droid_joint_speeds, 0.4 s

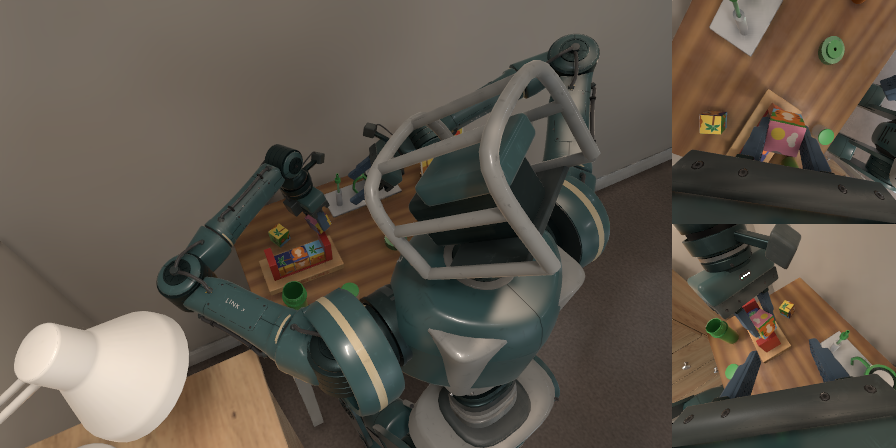R joints 125 43 -124 129 -99 27 32, 418 -38 214, 36 61 -71, 86 -50 0, 68. L joints 83 32 -79 101 97 -89 -10, 428 65 149, -11 -21 -97, -97 -19 16, 39. Torso joints 344. Base. Camera -166 327 969, 54 -28 -79, -53 -85 -6

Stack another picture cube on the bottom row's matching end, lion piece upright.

[0.00, 0.00, 0.00, 0.00, 0.00, 0.00, 0.00, 0.38, 0.04, 0.02, -0.20, 0.24, -0.39, -0.15, -0.62, 0.70, 0.000, 0.000, 0.000, 0.000]
